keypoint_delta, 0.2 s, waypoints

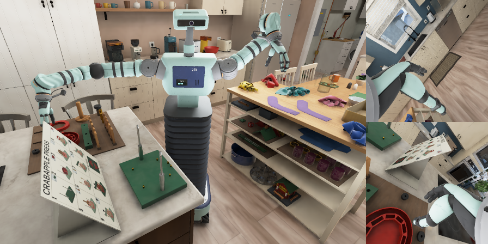R -630 482 817, 1 100 0, 21 0 -98, 52, tips 13 7 105, 18 71 106, 3 71 105. L 418 221 904, 0 100 0, -39 0 92, 81, tips 13 10 103, 18 -89 104, 3 -90 105. Base. Camera 644, 0 49 87, 100 -1 0

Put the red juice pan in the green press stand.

R500552500500500500500499500t500500500i500501500m500501500 L501500500500500501498500500 B500500501
